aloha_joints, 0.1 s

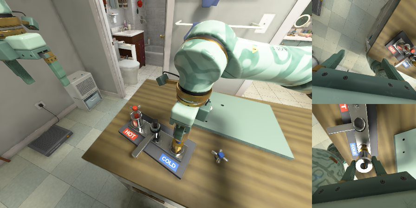R joints 111 23 -80 121 -116 121 -7, 364 -57 172, 0 -1 -100, 90 -44 0, 47. L joints 150 64 -115 103 164 -134 87, 436 369 273, 0 0 -100, 0 -100 0, 110. Torso joints 261. Base. Camera 181 7 441, 73 6 -69, 8 -100 0
[2.624, 1.124, -2.004, 1.790, 2.861, -2.337, 1.511, 1.00, 1.934, 0.410, -1.391, 2.104, -2.030, 2.120, -0.122, 0.43, 0.261, 0.000, 0.000, 0.000]

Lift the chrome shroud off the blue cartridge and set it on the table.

[2.624, 1.124, -2.004, 1.789, 2.860, -2.337, 1.511, 1.00, 1.964, 0.405, -1.387, 2.049, -2.017, 2.141, -0.125, 0.33, 0.261, 0.000, 0.000, 0.000]
